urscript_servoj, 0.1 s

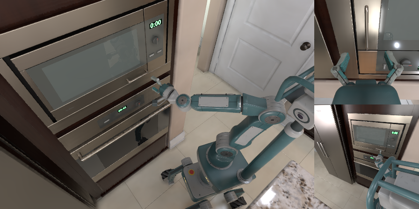R joints 31 -20 124 68 -31 23, 354 -311 1309, 50 -86 -2, 5 0 100, 70. Base. Camera 535 357 2029, -18 -58 -79, -95 30 -1
servoj([0.5376, -0.3418, 2.1565, 1.1924, -0.5469, 0.4046])
rq_move(1)
set_base([0.000, 0.000, 0.0000])

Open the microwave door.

servoj([0.5401, -0.3325, 2.1348, 1.2322, -0.6009, 0.4018])
set_base([0.000, 0.000, -0.0001])
